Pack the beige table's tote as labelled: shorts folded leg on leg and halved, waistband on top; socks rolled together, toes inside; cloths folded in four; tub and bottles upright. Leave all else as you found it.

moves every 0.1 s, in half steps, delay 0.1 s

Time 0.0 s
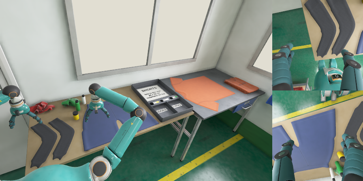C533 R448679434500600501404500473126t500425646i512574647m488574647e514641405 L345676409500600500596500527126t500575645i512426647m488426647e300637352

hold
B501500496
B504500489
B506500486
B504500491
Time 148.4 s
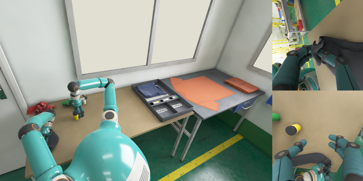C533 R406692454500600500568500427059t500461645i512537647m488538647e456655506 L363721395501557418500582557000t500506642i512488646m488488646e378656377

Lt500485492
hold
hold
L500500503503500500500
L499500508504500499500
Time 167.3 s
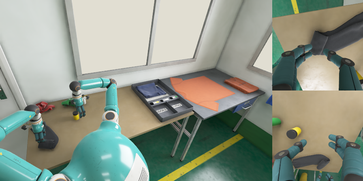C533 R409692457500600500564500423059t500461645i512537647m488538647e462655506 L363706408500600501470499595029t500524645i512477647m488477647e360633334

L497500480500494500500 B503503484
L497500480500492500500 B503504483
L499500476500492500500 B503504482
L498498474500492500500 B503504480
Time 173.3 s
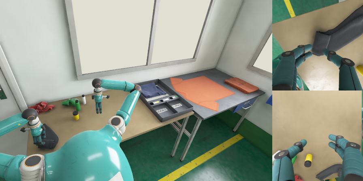C533 R442692471500600500520500402059t500461645i512537647m488538647e511655489 L363709403499600507487493599029t500524645i512477647m488477647e313665346

L500522490508520501500
L500528493506516501500e496518478
L500536497e495524489
Re500500500 L502540499e494542502
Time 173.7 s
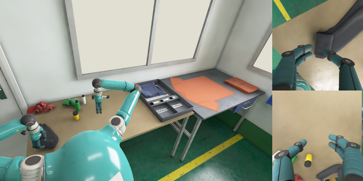C533 R442692471500600500520500402059t500461645i512537647m488538647e511655489 L363716402500599512499488599029t500524645i512477647m488477647e312669342

L502536499500502500500e494584522
L500530500e498616534
L500522500500498500500e502606530
L500510500e503560518
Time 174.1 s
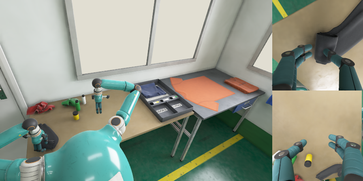C533 R442692471500600500520500402059t500461645i512537647m488538647e511655489 L364722402500599512499488599029t500524645i512477647m488477647e312690347

hold
L500500500
hold
hold
L500502500
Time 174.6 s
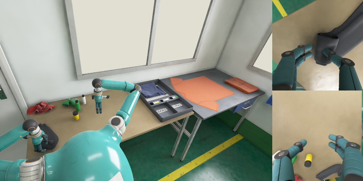C533 R442692471500600500520500402059t500461645i512537647m488538647e511655489 L363722402500599512498488599029t500524645i512477647m488477647e312692348

hold
L500504500
hold
hold
hold
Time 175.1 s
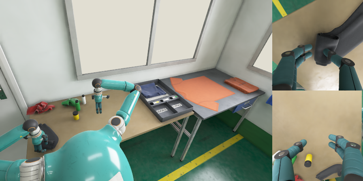C533 R442692471500600500520500402059t500461645i512537647m488538647e511655489 L363723402500599512499488599029t500524645i512477647m488477647e312692348

L500502500
hold
L500502500
L500502500
hold
L500502500
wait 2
Lt500500501e505530511
hold
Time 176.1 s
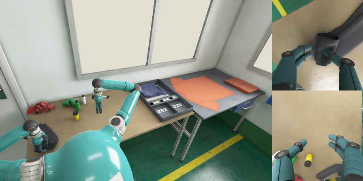C533 R442692471500600500520500402059t500461645i512537647m488538647e511655489 L364723402500599512499488599030t500524645i512477647m488477647e312695349

L498504501
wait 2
L500502500
L500504500
Lt500498499i500502500m500502500
